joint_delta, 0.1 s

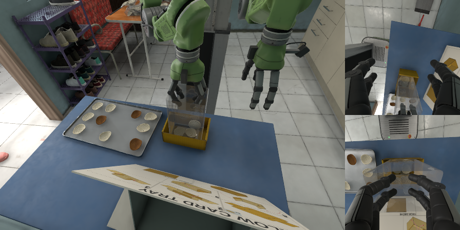R joints -35 -7 42 81 113 156 58, 404 28 180, 0 0 -100, 1 100 0, 26, tips 19 -21 146, 18 21 146, -18 21 146, -18 -21 147. L joints 6 -47 74 89 114 155 -63, 355 227 216, 0 0 -100, 99 15 0, 120, tips 19 68 146, 18 -68 147, -18 -68 147, -18 68 146. Torso joints 809. Base. Camera 814 107 555, -65 -21 -73, -26 97 -5

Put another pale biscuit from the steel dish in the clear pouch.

R500499499502501499501501t500500500i500501500m500501500r500499500 L500500500500500500500501t500500500i500500500m500499500r500499500 B500500500
